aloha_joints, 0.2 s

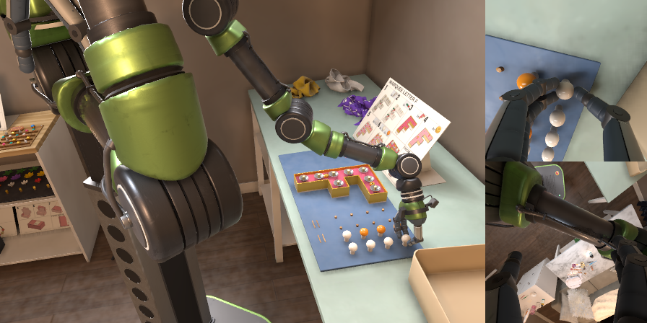R joints 29 80 128 20 115 -14, 234 -343 1600, 0 0 -100, 100 0 0, 126, tips 0 -75 146, 12 74 147, -12 74 147. L joints 16 26 45 41 -59 98, 620 312 842, -1 2 -100, 66 -75 -3, 19, tips 0 18 146, 12 -18 147, -12 -17 147. Torso joints 791. Base. Camera 624 -626 1736, -42 71 -56, 89 45 -9
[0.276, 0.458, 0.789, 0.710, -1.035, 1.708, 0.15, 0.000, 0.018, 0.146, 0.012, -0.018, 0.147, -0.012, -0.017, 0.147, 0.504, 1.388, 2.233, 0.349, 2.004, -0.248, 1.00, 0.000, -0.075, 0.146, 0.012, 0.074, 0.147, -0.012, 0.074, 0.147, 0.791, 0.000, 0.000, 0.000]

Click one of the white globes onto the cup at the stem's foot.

[0.276, 0.458, 0.787, 0.710, -1.035, 1.708, 0.02, 0.000, 0.006, 0.141, 0.012, -0.009, 0.144, -0.012, -0.008, 0.144, 0.504, 1.388, 2.232, 0.349, 2.004, -0.248, 1.00, 0.000, -0.075, 0.146, 0.012, 0.074, 0.147, -0.012, 0.074, 0.147, 0.791, 0.000, 0.000, 0.000]
